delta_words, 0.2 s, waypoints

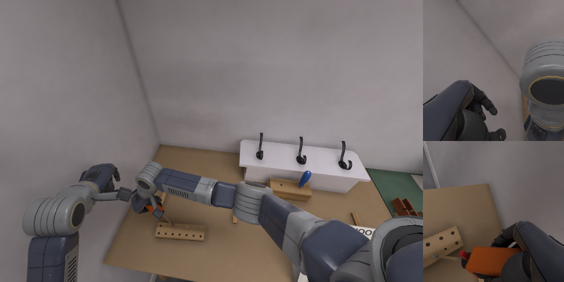R -230 687 318, 22 92 32, -88 33 -34, 36, tips 7 19 124, 20 69 125, 5 71 124, -13 66 122, -27 66 109. L -293 492 294, -5 97 26, 20 26 -95, 13, tips 15 -27 124, 15 -67 126, 6 -43 74, -10 -41 66, -22 -39 60. Base. Camera 1708, 0 71 70, 100 0 0

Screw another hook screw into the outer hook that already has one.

R up 1 close 15t509540487i500476491m499485494r500499501l500501500 L right 0 open 1t500500500i500500500m500500500r500500500l500500500 B500500500
